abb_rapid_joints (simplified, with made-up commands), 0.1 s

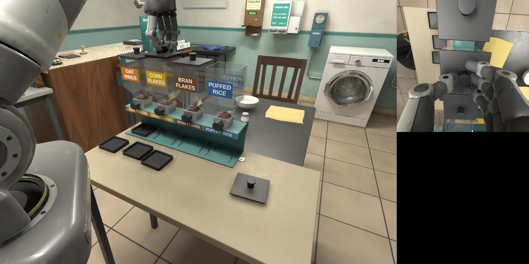R joints -41 43 29 52 -54 108 -8, 455 552 394, 0 0 -100, 80 61 0, 19, tips 0 -20 176, 30 13 176, 0 22 179, -30 14 177. Torso joints 757. Base. Camera 224 -300 512, 35 80 -48, 91 -40 0
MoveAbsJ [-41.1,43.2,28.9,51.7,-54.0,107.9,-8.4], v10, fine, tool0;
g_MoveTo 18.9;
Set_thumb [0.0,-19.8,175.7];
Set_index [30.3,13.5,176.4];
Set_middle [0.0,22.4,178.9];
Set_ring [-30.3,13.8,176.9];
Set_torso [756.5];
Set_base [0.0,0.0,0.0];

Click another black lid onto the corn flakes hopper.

MoveAbsJ [-41.1,43.0,28.9,51.9,-53.9,107.4,-8.1], v10, fine, tool0;
g_MoveTo 3.9;
Set_thumb [0.0,-15.6,174.8];
Set_index [30.3,13.8,176.4];
Set_middle [0.0,11.4,174.9];
Set_ring [-30.3,14.2,177.4];
Set_base [0.1,0.0,0.0];
